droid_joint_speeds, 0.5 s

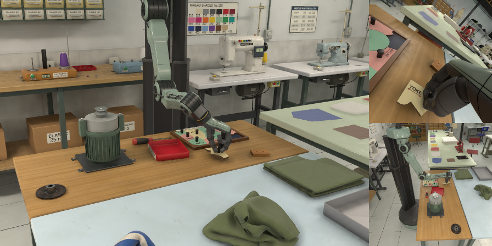R joints -34 19 83 41 -97 -79, 415 397 48, -4 6 -100, -50 86 7, 4, tips 20 44 149, 31 66 150, 9 69 150, -13 50 72. Torso joints 691. Base. Camera 1929 602 679, -92 -22 -32, -24 97 2

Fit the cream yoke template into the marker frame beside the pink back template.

[-0.23, -0.44, 0.82, -0.25, 0.27, 0.94, 1.00, 0.000, 0.000, 0.000, 0.000, 0.000, 0.000, 0.000, 0.000, 0.000, 0.000, 0.000, 0.000, 0.000, 0.000, 0.000, 0.000]
